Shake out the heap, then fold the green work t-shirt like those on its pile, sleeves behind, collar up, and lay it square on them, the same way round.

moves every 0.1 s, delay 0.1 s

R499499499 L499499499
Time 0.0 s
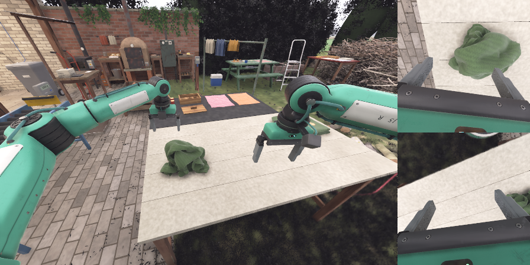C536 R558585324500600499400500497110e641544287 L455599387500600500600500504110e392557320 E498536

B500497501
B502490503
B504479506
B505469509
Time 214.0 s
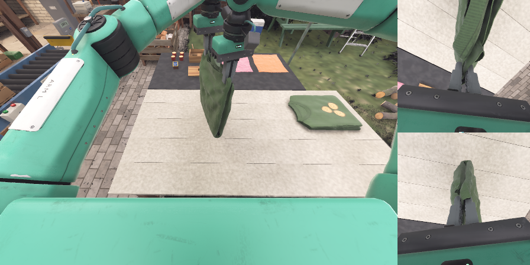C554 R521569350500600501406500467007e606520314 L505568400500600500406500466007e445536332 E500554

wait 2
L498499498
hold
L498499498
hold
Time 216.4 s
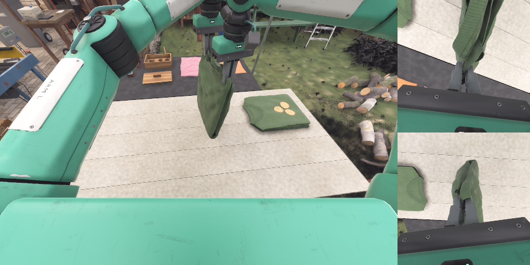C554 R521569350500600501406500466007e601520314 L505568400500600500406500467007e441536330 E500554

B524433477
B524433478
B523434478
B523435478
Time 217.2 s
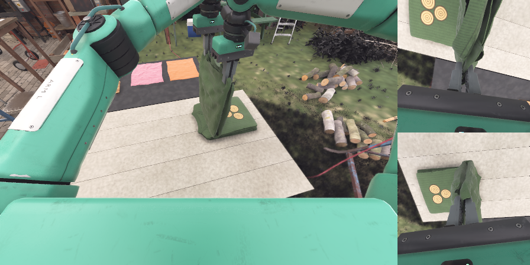C554 R521569350499600501406500466007e601520314 L505568399500600500406500467007e440536330 E500554

B518451484
B516456485
B514461487
B512467489
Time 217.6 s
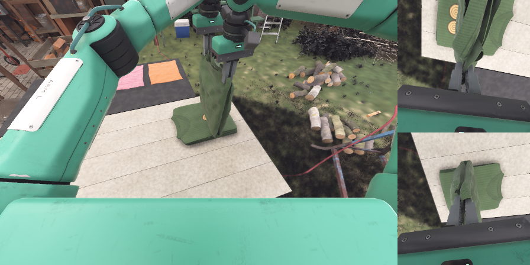C554 R520569350499600500406500466007e602520314 L505568399500600500406500467007e441536330 E500554

B510474491
B508480493
B505486495
B502493497
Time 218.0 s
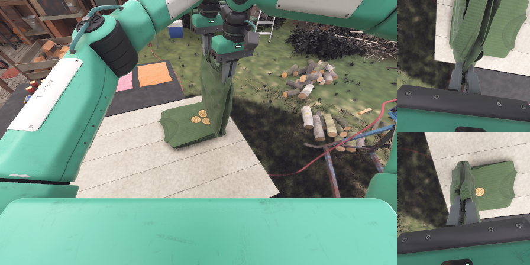C554 R520569350499600501406500466007e604520314 L504568399500600500406500467007e443536331 E500554

hold
hold
hold
hold
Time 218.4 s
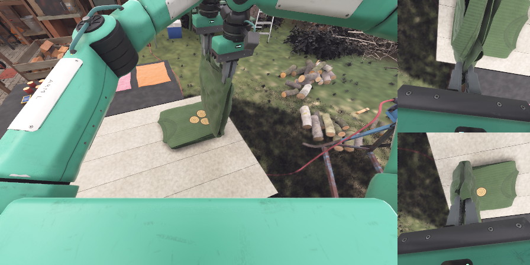C554 R520569350500600501406500466007e606520314 L505568400500600500406500467007e445536332 E500554

hold
hold
hold
hold
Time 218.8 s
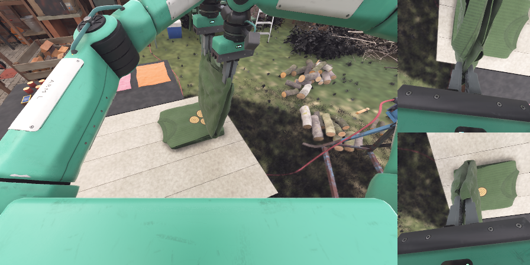C554 R521569350499600501406500466007e605520314 L505568400500600500406500467007e445536332 E500554

hold
hold
hold
hold
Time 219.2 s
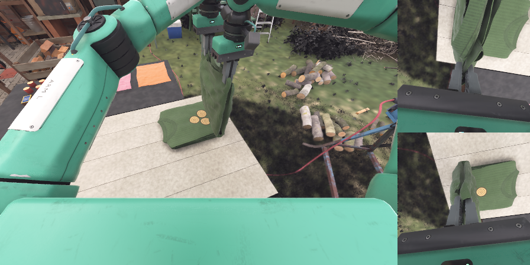C554 R521569350500600501406500466007e606520314 L505568400500600500406500467007e445536332 E500554

hold
hold
hold
hold
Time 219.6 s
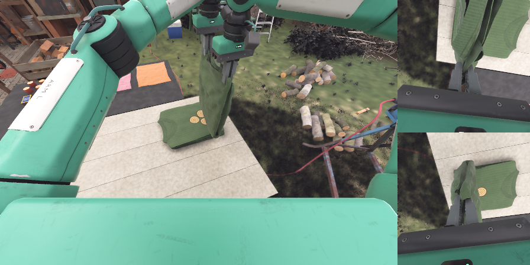C554 R521569350500600501406500466007e606520314 L505568400500600500406500467007e445536332 E500554

hold
hold
hold
hold
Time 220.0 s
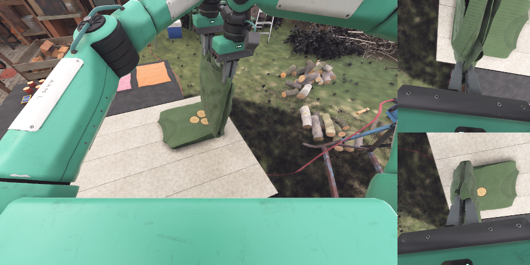C554 R521569350500600501406500466007e606520314 L505568400500600500406500467007e445536332 E500554

hold
hold
hold
hold
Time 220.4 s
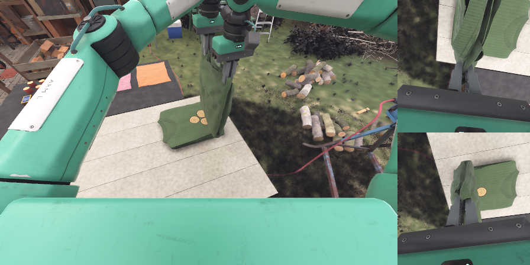C554 R521569350500600501406500466007e606520314 L505568400500600500406500467007e445536332 E500554

hold
hold
R500500501501500498500 L499500500501500498500
R500500504501500497500 L499500503501500497500
R500501507501501495500 L499501507502501495500
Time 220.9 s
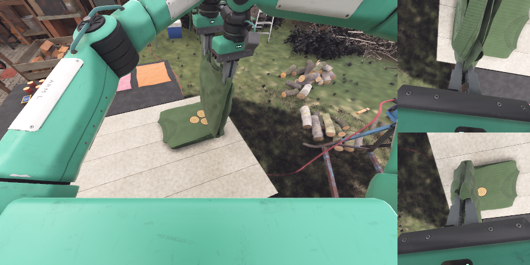C554 R521569351501600501406501466007e605520314 L505568400501600500406501466007e444536332 E500554

R500501509502501493500 L500502509502501494500
R500501510503500493500 L499502509502500493500
R501501510503500493500 L499502509503500493500
R502501510503501493500 L499502509503500493500
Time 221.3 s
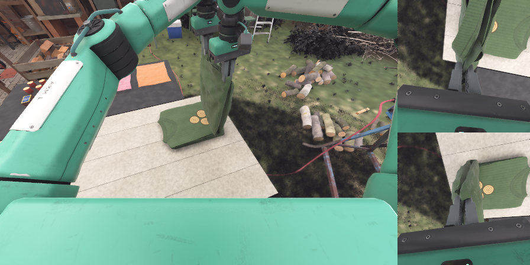C554 R521570355509599504406510467007e601518316 L505569404510599503406510467007e443538332 E500554

R501501509503500493500 L500502509503501493500
R501502510502500493500 L501502509503501493500
R501502510502501493500 L500501509503500493500
R501501510503501493500 L500501509503500493500
